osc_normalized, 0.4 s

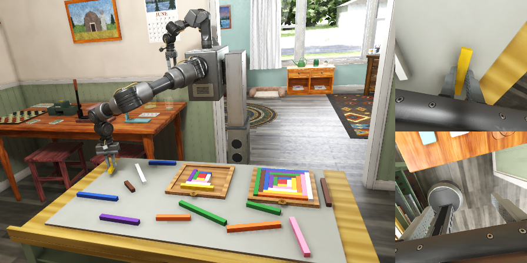R 414 -349 437, 0 0 -100, 0 -100 0, 110. L 485 502 62, 0 0 -100, 96 28 0, 18. Base. Camera -364 1639 711, 28 -89 -35, -96 -27 -8

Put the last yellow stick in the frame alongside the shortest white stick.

[0.000, 0.000, 0.000, 0.000, 0.000, 0.000, -1.00, -0.359, 0.012, 0.033, 0.002, 0.002, -0.079, 0.80, 0.000, 0.000, 0.000]
